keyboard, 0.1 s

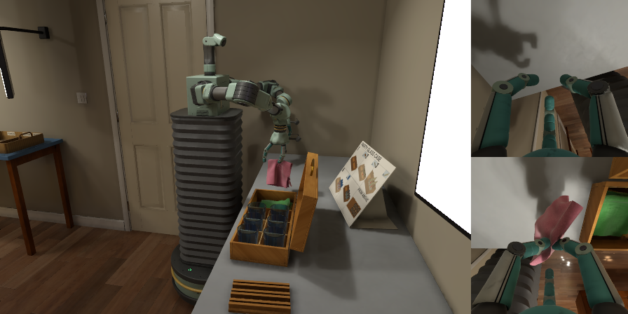R 213 491 1529, 0 100 0, -68 0 -73, 44, tips 0 -7 145, 6 8 144, -63 36 147. L 294 490 1967, 0 100 0, -5 0 -100, 40, tips 0 28 147, 24 -14 147, -24 -14 146. Base. Camera 670, 0 29 96, 100 1 0

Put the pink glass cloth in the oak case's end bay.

R> a1 s2 x14 L> x1
